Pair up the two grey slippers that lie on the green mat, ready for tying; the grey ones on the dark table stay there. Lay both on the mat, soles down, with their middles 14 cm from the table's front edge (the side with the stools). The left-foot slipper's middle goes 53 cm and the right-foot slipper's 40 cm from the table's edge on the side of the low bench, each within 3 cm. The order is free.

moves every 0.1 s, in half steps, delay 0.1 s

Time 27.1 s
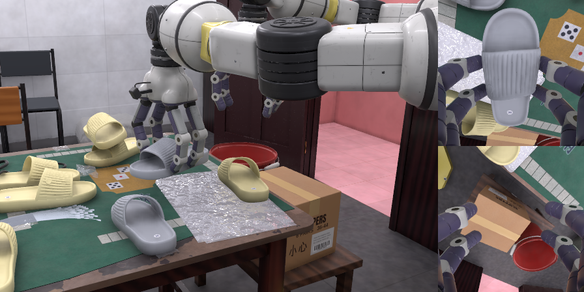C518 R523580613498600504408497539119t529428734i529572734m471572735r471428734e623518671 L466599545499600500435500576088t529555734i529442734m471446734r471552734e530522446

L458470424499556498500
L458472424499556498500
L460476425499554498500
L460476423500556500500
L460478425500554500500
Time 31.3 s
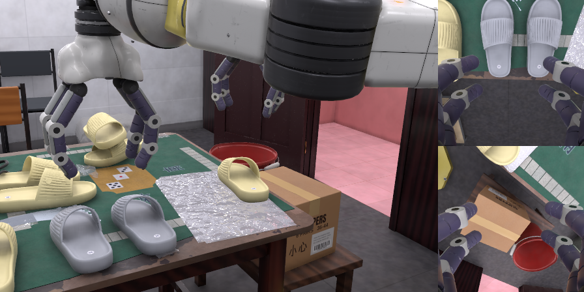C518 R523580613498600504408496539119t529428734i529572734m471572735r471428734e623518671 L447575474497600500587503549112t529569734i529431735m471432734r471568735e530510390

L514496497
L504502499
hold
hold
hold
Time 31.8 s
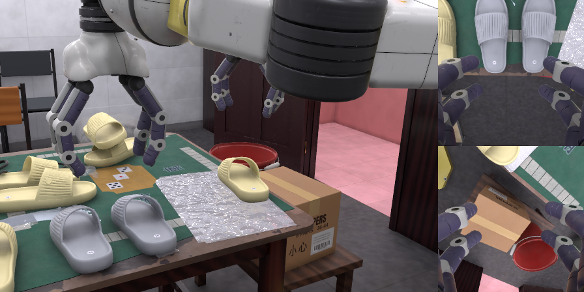C518 R523580613498600504408497539119t529428734i529572734m471572735r471428734e623518670 L449575474500600500587500549112t529569734i529431735m471432734r471568735e530510389

hold
hold
hold
hold
hold
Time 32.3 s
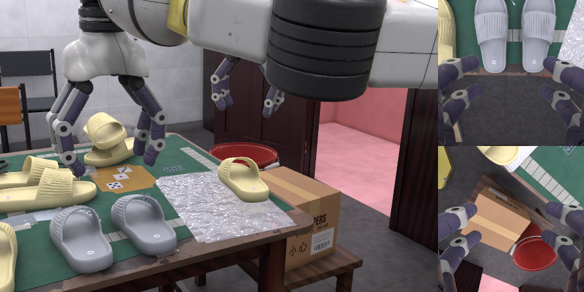C518 R523580613498600504408497539119t529428734i529572734m471572735r471428734e623518670 L449575474500600500587500549112t529569734i529431735m471432734r471568735e530510390

hold
hold
hold
hold
hold
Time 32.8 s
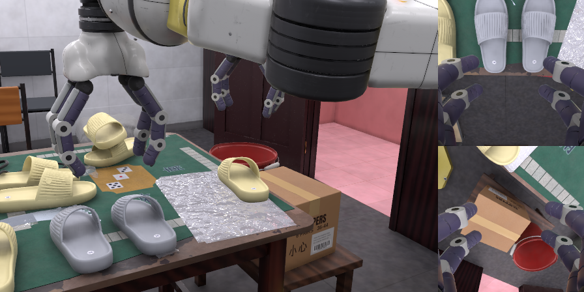C518 R523580613498600504408497539119t529428734i529572734m471572735r471428734e623518670 L449575474500600500587500549112t529569734i529431735m471432734r471568735e530510390

done
